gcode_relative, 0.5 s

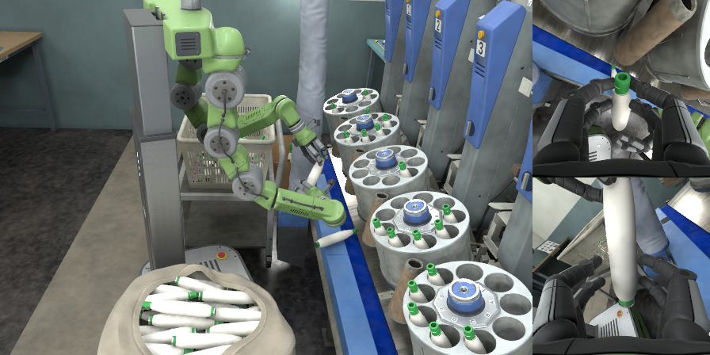R 431 -95 688, 10 97 -20, 79 -20 -57, 52, tips 18 -34 146, 18 34 146, -18 35 146, -18 -33 146. L 501 -52 783, 52 -35 -78, -1 -92 40, 12, tips 18 15 145, 18 -13 144, -18 -19 146, -18 19 146. Base. Camera -262 -1367 1566, 33 80 -50, 93 -36 3

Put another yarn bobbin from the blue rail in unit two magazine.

T1 G91 G1 X-3.5 Y-62.1 Z4.4 A-6.7 B2.5 C-3.6 S53.0
T2 G91 G1 X18.2 Y13.7 Z36.9 A2.0 B-1.0 C3.0 S0.0
